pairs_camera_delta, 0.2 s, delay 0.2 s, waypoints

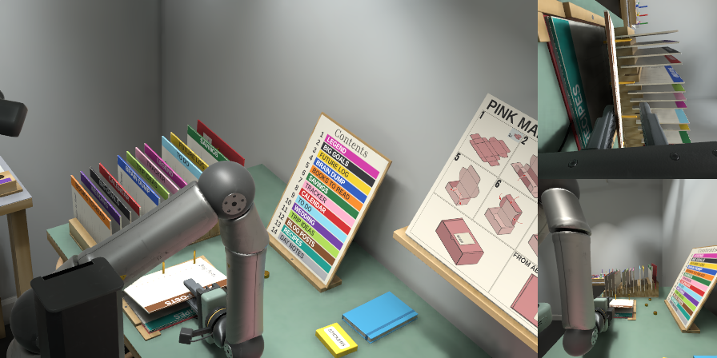R -167 240 1851, -53 -37 76, -2 -90 -44, 29. Camera 1282, 6 -84 -54

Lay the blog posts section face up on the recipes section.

position x=+0 y=+0 z=+0 rotation rx=+0.1 ry=+0.0 rz=-0.1 grip=+52
